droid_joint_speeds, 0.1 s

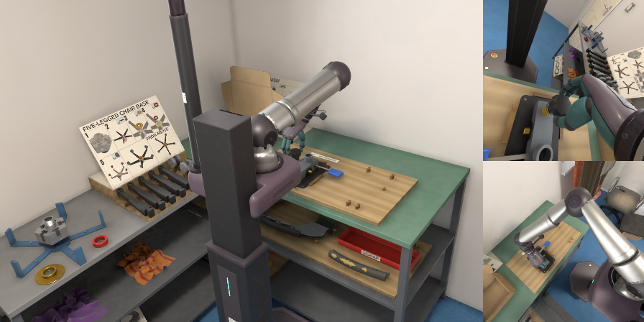R joints 13 75 49 75 -26 75 -126, 478 168 934, 0 -1 -100, -93 36 0, 47, tips 14 14 124, 24 77 125, 7 75 125, -10 40 66, -21 39 60. Torso joints 828. Base. Camera -884 -801 1853, 63 60 -49, 64 -76 -9

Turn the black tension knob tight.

[0.45, -0.31, -0.11, 0.78, 0.49, -1.44, 1.17, 0.71, 0.002, 0.131, -0.020, -0.011, -0.055, 0.000, -0.009, -0.056, -0.009, 0.000, 0.010, -0.021, -0.007, 0.002, -0.016, 0.000, 0.000, 0.000, 0.00]
